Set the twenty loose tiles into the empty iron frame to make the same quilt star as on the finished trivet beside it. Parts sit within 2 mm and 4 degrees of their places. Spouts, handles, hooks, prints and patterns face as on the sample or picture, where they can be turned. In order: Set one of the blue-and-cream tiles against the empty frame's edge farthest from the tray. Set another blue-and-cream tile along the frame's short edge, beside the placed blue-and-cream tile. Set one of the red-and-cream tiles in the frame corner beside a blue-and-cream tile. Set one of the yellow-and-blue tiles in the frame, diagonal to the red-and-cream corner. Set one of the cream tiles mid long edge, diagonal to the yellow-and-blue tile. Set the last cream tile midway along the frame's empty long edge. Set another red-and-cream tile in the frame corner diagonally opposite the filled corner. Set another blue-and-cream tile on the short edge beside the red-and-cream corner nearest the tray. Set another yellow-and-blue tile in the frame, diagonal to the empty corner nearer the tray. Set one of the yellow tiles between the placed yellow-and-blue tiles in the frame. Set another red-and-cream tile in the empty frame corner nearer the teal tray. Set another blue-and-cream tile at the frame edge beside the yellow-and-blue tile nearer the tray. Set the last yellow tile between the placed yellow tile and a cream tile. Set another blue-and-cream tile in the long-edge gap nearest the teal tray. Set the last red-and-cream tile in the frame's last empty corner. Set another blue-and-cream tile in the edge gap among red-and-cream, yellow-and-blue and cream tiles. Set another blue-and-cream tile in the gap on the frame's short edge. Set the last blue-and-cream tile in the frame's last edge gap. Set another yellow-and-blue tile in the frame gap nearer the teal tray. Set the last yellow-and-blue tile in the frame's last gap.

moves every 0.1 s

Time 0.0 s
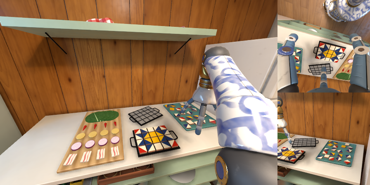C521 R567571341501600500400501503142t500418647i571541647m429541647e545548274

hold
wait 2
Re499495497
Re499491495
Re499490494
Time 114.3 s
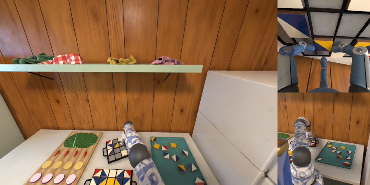C521 R472689426486592537402483506040t500466634i526516634m482510630e502609328

R500497500t500498502i502501500m497502500
R500496500t500497505i505503503m493504502
R500495500t500494508i507504506m488507509
R502492499t500497505i506503505m489507509
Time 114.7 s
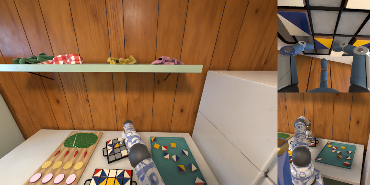C521 R472687426486592537402483506052t500462639i530518637m475514633e502608328

R506489499500499500500t500498501i503501503m492505506
R513488498499496500500t500501499
R522489497498494499500
R532491495498491499500t500501499e515481500
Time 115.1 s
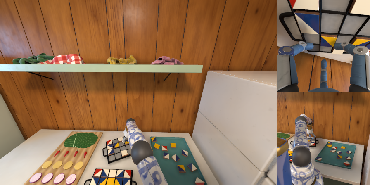C521 R477682425485592535401484501060t500461641i533520640m468519639e505603327

R540493493498489498500t500501499
R545496493498488498500
R547499493497487498500
R547500492497487497500
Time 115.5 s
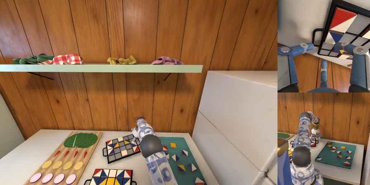C521 R496681422482594529402486483060t500462640i533519640m468519639e516595328

R546500492498487497500
R547501492498487497500
R547502492497487497500
R545504492498488498500
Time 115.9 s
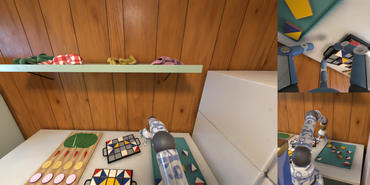C521 R517682419481596522407489464060t500462640i533519640m468519639e528591329

R542506492498488498500e521502503
R536507493498490497500
R528509495499492498500
R520508497500495499500
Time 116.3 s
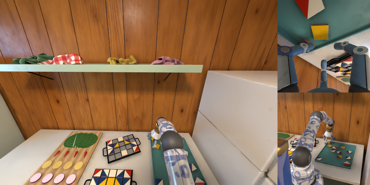C521 R533685416481597517413491451060t500462640i533519640m468519639e537592331

R513507498500497499500
R505505499
R502502499
R501500500
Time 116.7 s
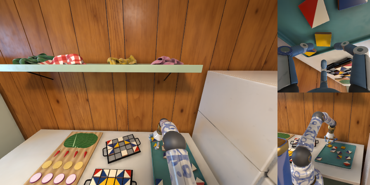C521 R536687415481597516415492448060t500462640i533519640m468519639e539593331

hold
R500500500
hold
hold
R500503500
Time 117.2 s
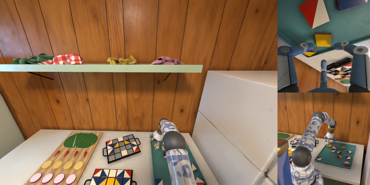C521 R536687415481597516415492448060t500462640i533519640m468519639e539593331

R500507500500499499500
R501510500
R501510500
R500507500
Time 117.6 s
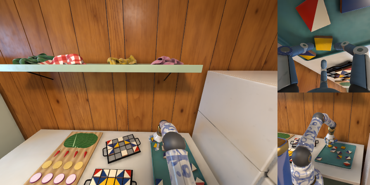C521 R536691415482597516415492448060t500462640i533519640m468519639e539595332

R500504500
R500502500
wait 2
R500500500t500502498i498498497m502498497
R500501500t500505494i496497494m504497494
